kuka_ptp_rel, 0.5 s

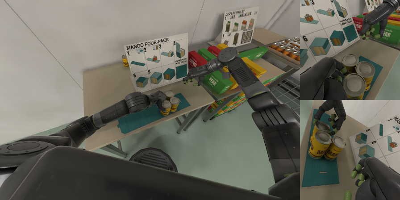R joints 66 29 -53 66 95 -84 -64, 546 -141 93, -1 5 -100, -4 100 5, 17, tips 17 25 106, 17 70 108, 6 44 75, -10 40 66, -21 39 60. L joints 29 28 -50 130 18 -78 80, 383 -6 79, 3 -57 -82, -100 -5 0, 32, tips 15 -13 125, 15 -77 125, 6 -45 63, -10 -43 56, -22 -42 51. Torso joints 296. Base. Head 12 54. Camera 81 15 555, 55 12 -83, 20 -98 -1

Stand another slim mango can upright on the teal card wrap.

R: PTP_REL {A1 -0.02, A2 0.06, A3 0.01, A4 0.17, A5 0.00, A6 0.02, A7 0.10}
R: GRIP(17.3)
L: PTP_REL {A1 -0.03, A2 0.02, A3 0.00, A4 0.09, A5 -0.04, A6 -0.03, A7 0.02}
L: GRIP(44.9)
L: SET_thumb({thumb_x -1.1, thumb_y 15.3, thumb_z 0.2})
L: SET_index({index_x -1.4, index_y -15.6, index_z 0.2})
L: SET_middle({middle_x 0.0, middle_y 1.0, middle_z 6.1})
L: SET_ring({ring_x 0.1, ring_y 1.1, ring_z 2.3})
L: SET_little({little_x -0.6, little_y 0.2, little_z 1.2})
